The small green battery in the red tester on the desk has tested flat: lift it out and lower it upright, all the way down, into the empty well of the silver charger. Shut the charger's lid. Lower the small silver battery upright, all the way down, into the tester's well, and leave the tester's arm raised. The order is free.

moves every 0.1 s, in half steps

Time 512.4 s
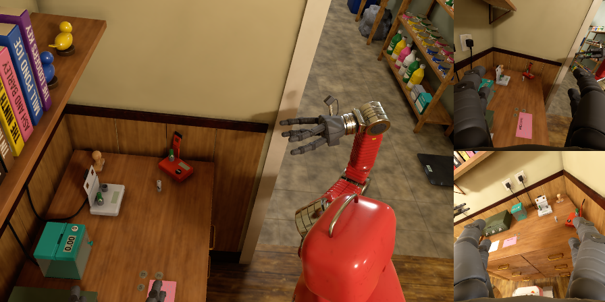C544 R563672449405529489502540592126t518426647i518574647m482574647r482426647e634735465 L469671329498507600598482503126t518574647i518426647m482426647r482574647e507735243

R501498499 L501498499
R503494500 L503492500
R504482502e507486496 L503478500e504478493
R506466500e514470495 L504462502e510458490
R506454497e516458496 L507450499500500503500e511448492
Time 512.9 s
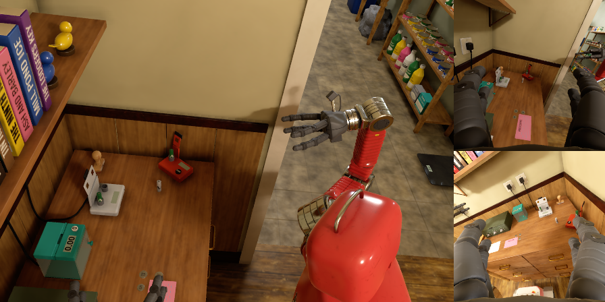C544 R563667449405529489502540592126t518426647i518574647m482574647r482426647e636731464 L470665329498507600598482503126t518574647i518426647m482426647r482574647e508730242

R503446500501500501500e516448502 L504444499e509442495
R500446500e513450502 L500448500e507444496
R500454500e511458500 L500456500e510452499
R500456500e513458499 L500456500e510454499
R501458501e511458497 L501456501e510454499
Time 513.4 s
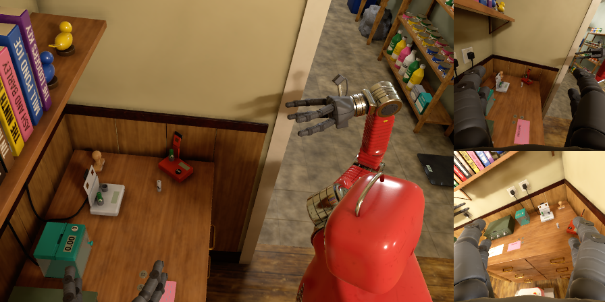C544 R563654449405529489501539592126t518426647i518574647m482574647r482426647e639717465 L470652329498507600598483503126t518574647i518426647m482426647r482574647e510715242

R500456500e513456499 L500456500e510454499
R500456500e513456499 L500460500e510456499
R500458500e514456497 L500460500e510456499
R499460499e516458493 L499462499e510456499
R499472499499500499500e516470488 L499474499e513466496
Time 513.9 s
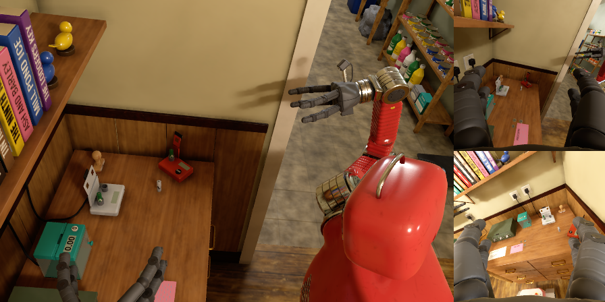C544 R563644449405529489501539592126t518426647i518574647m482574647r482426647e643705464 L470641329498507600598483503126t518574647i518426647m482426647r482574647e513702241

Re514482489 L497488500500500497500e510482496
hold
hold
R500494500
hold
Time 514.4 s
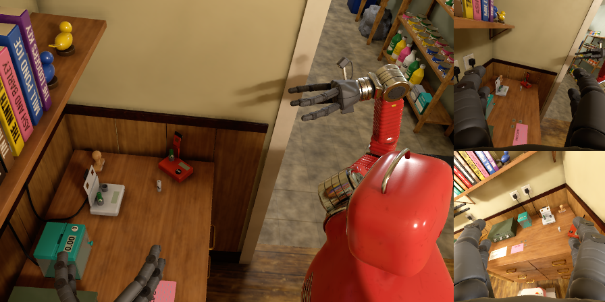C544 R563643449405530489502540592126t518426647i518574647m482574647r482426647e645703463 L469641329498507600598481503126t518574647i518426647m482426647r482574647e514700241

R501498501t500501500i500499500m500499500r500501500
R491506505497502497500t500504500i500496500m500496500r500504500e491504505
R480516508492506494500t500508500i500492500m500492500r500508500e481508512
R469524513487510490500t500510500i500490500m500490500r500510500e486502511
R457532519485512487500t500510500i500490500m500490500r500510500
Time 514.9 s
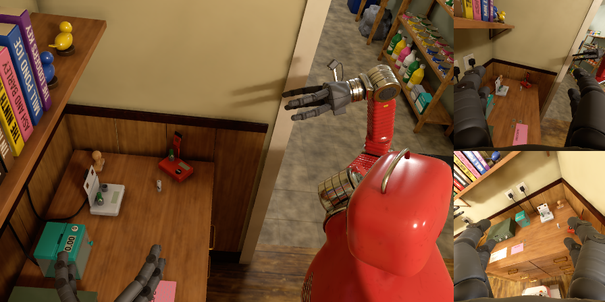C544 R557648452406534492509546589112t518436647i518564647m482564647r482436647e642704465 L469641329498507600598481503126t518574647i518426647m482426647r482574647e514700241

R450540523482514484500t500508500i500490500m500490500r500510500
R443548527479516481500t500506500i500489500m500489500r500511500
R441548526479518481500t500505500i500489500m500489500r500511500
R441546526481520480500t500506500i500489500m500489500r500511500
R441546526481520480500t500507500i500489500m500489500r500511500e497460520
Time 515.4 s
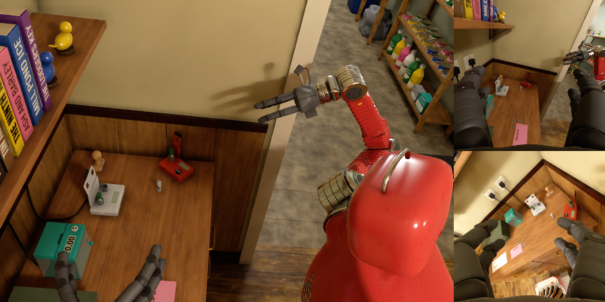C544 R543660458412548497529557577089t518445647i518550647m482550647r482450647e645696466 L469641329498507600598481503126t518574647i518426647m482426647r482574647e514700241

R441548526481520480500t500508500i500489500m500489500r500511500e487454524
R444546526481522480500t500508500i500489500m500489500r500511500e484456527
R446544524482524481500t500508500i500489500m500489500r500511500e482442525
R446542524483524480500t500509500i500488500m500488500r500512500e475436529
R446542524483524480500t500508500i500488500m500488500r500512500
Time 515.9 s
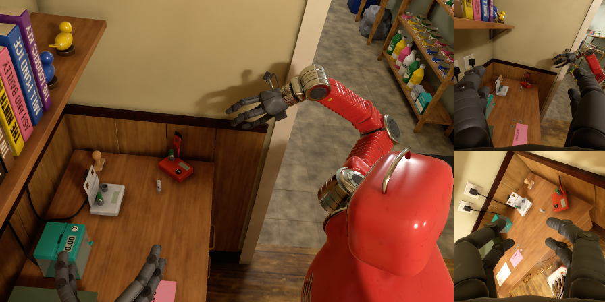C544 R528674465423564504554561558060t518458647i518534647m482534647r482466647e640682473 L470641329498507600598481503126t518574647i518426647m482426647r482574647e514700241

R444542523483524480500t500509500i500488500m500488500r500512500
R446542524486524480500t500510500i500494500m500494500r500506500
R447540523488524479500t500511500i500495500m500495500r500505500
R449540522489524480500t500511500
R447542523491526479500t500503499i500494498m500494498r500506498
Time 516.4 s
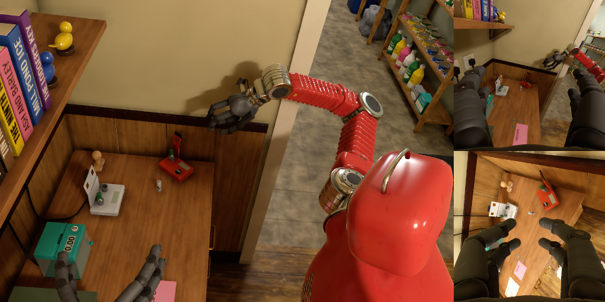C544 R511688472441580510578553533032t518475647i518522647m482522647r482478647e623671483 L469641329498507600598481503126t518574647i518426647m482426647r482574647e514700241

R449540522492526480500t500511497i500482494m500482494r500518494
R447540520493526479500t500503500i500500499m500500499r500500499
R447540523493526479500t500505499i500497499m500497499r500503499
R447540523496526479500t500499501i500509503m500509503r500491503
R449540522499528479500i500506502m500506502r500494502
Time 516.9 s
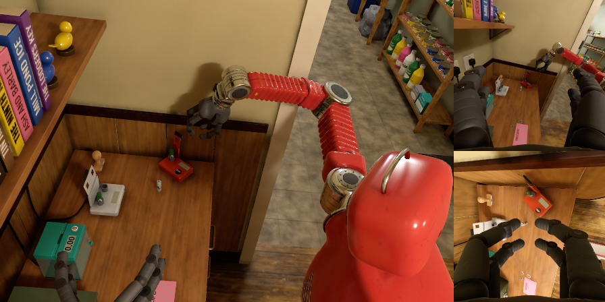C544 R499699478460590516592538511020t518480646i518516645m482516645r482484645e599668488 L469641329498507600598481503126t518574647i518426647m482426647r482574647e514700241

R450540520500528477500
R449540522500526477500
R447540523502526479500
R447542523505526479500e404508487
R447542520506526478500e401504478
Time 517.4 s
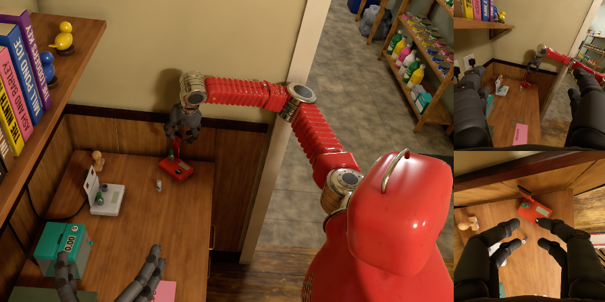C544 R484712485488596525598516485026t518479646i518521647m482521647r482479647e572671487 L469641329498507600598481503126t518574647i518426647m482426647r482574647e514700241

R447538520509526478500
R451538522510524479500
R457534519509522480500
R469536513507516485500
R479542509504510493500
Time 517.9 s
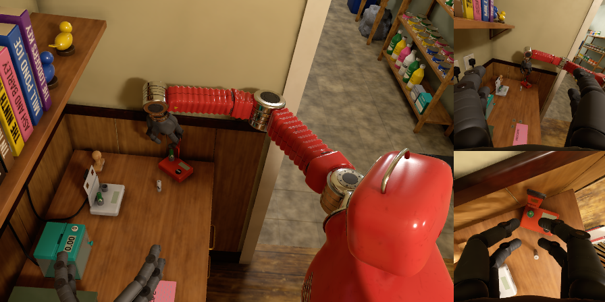C544 R472723489511594531594500466026t518479646i518521647m482521647r482479647e549673478 L469641329498507600598481503126t518574647i518426647m482426647r482574647e514700241

R490542507
R497534503501500501500
R501520499
hold
hold
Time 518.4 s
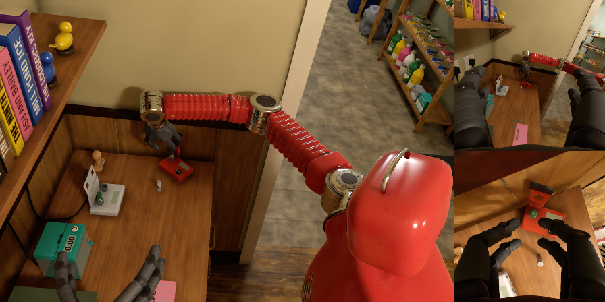C544 R471730490511594532594500466026t518479646i518521647m482521647r482479647e547676477 L469641329498507600598481503126t518574647i518426647m482426647r482574647e514700241

hold
hold
hold
R503494500
hold
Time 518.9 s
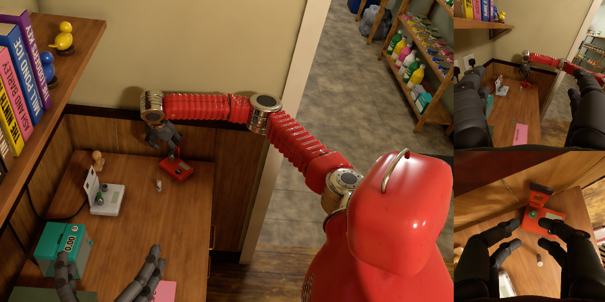C544 R472730490511594532594500466026t518479646i518521647m482521647r482479647e547676477 L469641329498507600598481503126t518574647i518426647m482426647r482574647e514700241

R503494500
hold
hold
R506510503
R510524507
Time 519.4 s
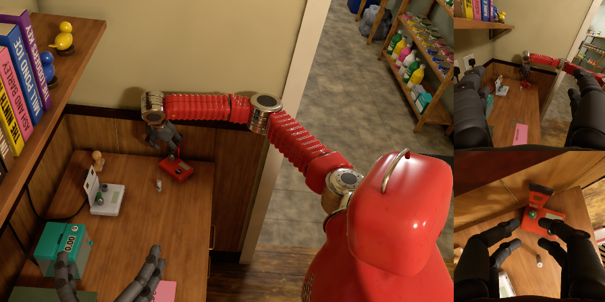C544 R472730490511594532594501466026t518479646i518521647m482521647r482479647e548676477 L469641329498507600598481503126t518574647i518426647m482426647r482574647e514700241

R515538513501500499500
R515544513
R513546510
R506540506
R506532503
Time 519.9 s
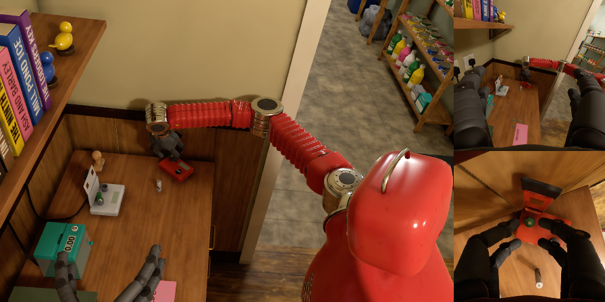C544 R475742493512594532594500466026t518479646i518521647m482521647r482479647e550680478 L469641329498507600598481503126t518574647i518426647m482426647r482574647e514700241

R503522500
R503510500
hold
hold
Rt500501500i500498500m500498500r500502500
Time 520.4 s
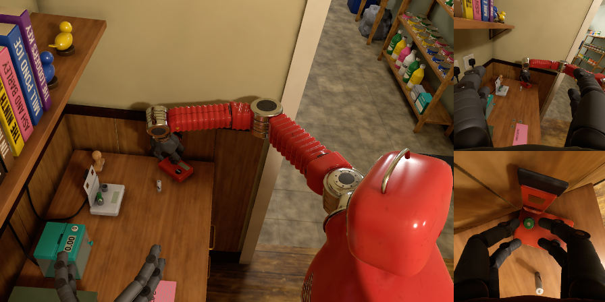C544 R475746493512594533594500466026t518479646i518521647m482521647r482479647e550681478 L469641329498507600598481503126t518574647i518426647m482426647r482574647e514700241

Rt500504500i500495500m500495500r500505500
hold
Rt500504500i500495500m500495500r500505500
Rt500504500i500495500m500495500r500505500
Rt500504500i500495500m500495500r500505500
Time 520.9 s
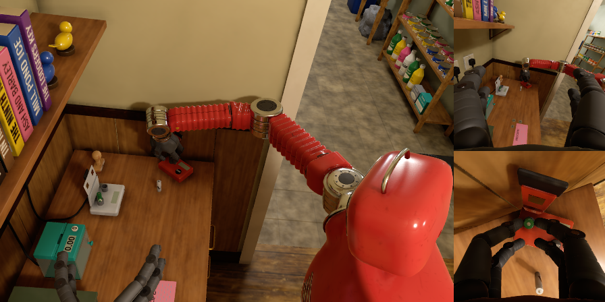C544 R475746493512594533594500466014t518485646i518515647m482515647r482485647e550681478 L469641329498507600598481503126t518574647i518426647m482426647r482574647e514700241

Rt500504500i500495500m500495500r500505500
Rt500502500i500499500m500495500r500505500
Rt500499500m500495500r500505500
Rm500495500r500505500
Rm500495500r500505500
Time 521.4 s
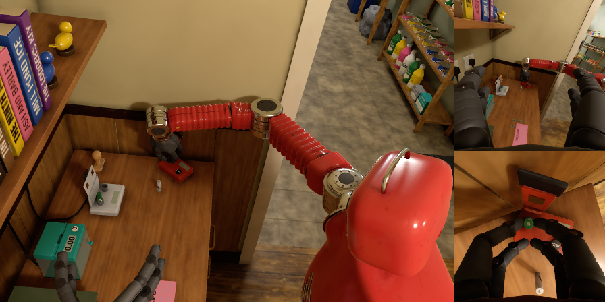C544 R475746493512594533594500466013t518485647i518514647m482508647r482492647e550681478 L469641329498507600598481503126t518574647i518426647m482426647r482574647e514700241

Rt500503499i500495498m500497498r500503498
Rt500508498i500489496m500492496r500508496
Rt500512495i500483493m500486492r500514492
Rt500510496i500485494m500488494r500512494
Rt500510496i500485494m500487494r500512494
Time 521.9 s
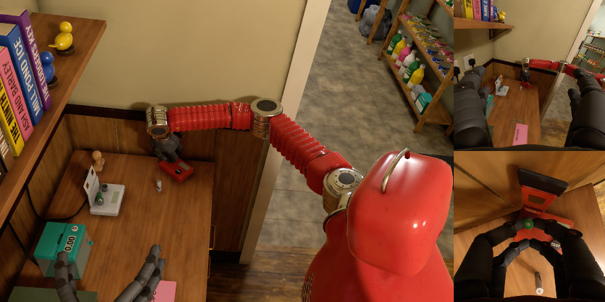C544 R475746493512594532594500466009t518487646i518512646m482506645r482494645e550681478 L469641329498507600598481503126t518574647i518426647m482426647r482574647e514700241

Rt500510496r500513494
hold
Rt500511496i500484493m500487494
hold
R500484500t500511495m500486493r500514493
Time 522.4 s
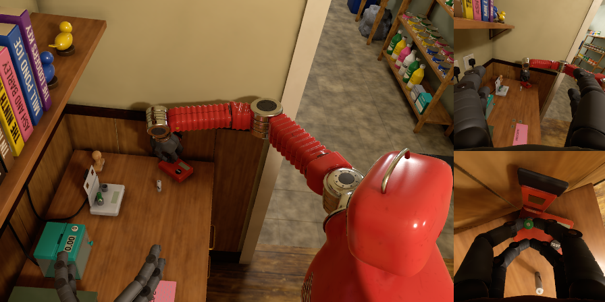C544 R475745493512594533594500466009t518487646i518512646m482505645r482494645e550681478 L469641329498507600598481503126t518574647i518426647m482426647r482574647e514700241

R500468500i500483493
R497452494
R495444491500498500500
R490456487500488500500
R486478483500476500500
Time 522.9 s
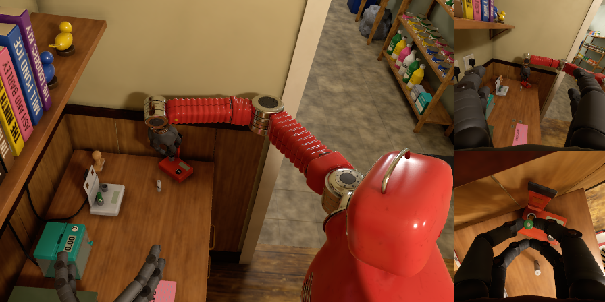C544 R473735491510594533596500472009t518487646i518512646m482505645r482494645e549678478 L469641329498507600598481503126t518574647i518426647m482426647r482574647e514700241

R482492478500468500500
R478496474500464500500
R475496471500464500500e494494497
R474496470500464500500
R474496470500464500500
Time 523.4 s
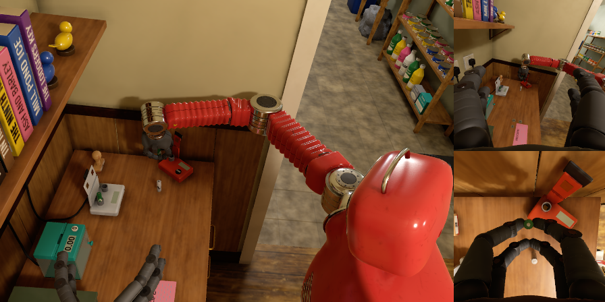C544 R467734485500594535600500501009t518487646i518512646m482505645r482494645e548677477 L469641329498507600598481503126t518574647i518426647m482426647r482574647e514700241

R474498470499464501500
R477498473499466501500
R475496471500466500500
R475496471500466500500
R474496470500464500500
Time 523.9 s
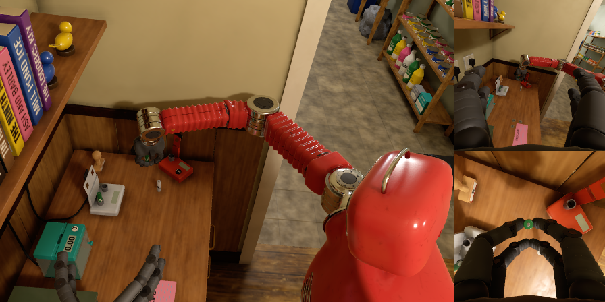C544 R458735476488594532593499537009t518487646i518512646m482505645r482494645e546677476 L469641329498507600598481503126t518574647i518426647m482426647r482574647e514700241

R475498471501464501500
R475498471500464503500
R475496471499466501500
R474496473500464500500
R474496473500464500500
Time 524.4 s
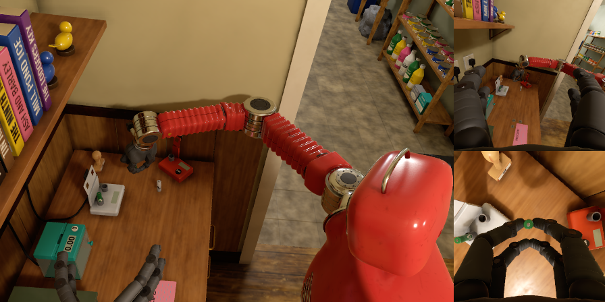C544 R451735468479594527578500563009t518487646i518512646m482505645r482494645e543678474 L469641329498507600598481503126t518574647i518426647m482426647r482574647e514700241

R475498471500466500500
R477498473500466500500
R474496473499464501500
R474496473499466501500
R477498473501466501500
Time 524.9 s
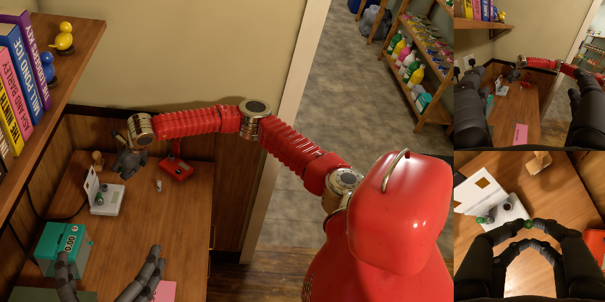C544 R443735460471594518553500585009t518487646i518512646m482505645r482494645e540678472 L469641329498507600598481503126t518574647i518426647m482426647r482574647e514700241

R481498480501466501500
R479498484500466500500
R468506487499480501500e475496482
R452512488e458498468
R453512492e458506465 L501498499
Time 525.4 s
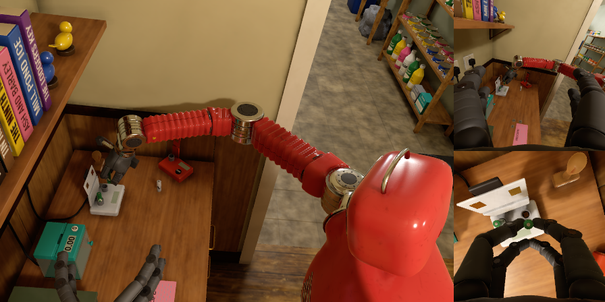C544 R433737455468594511533500594009t518487646i518512646m482505645r482494645e534678467 L469641329498507600598481503126t518574647i518426647m482426647r482574647e514700241

R466510496500500500500
R484504501
hold
R503496500501500501500
hold
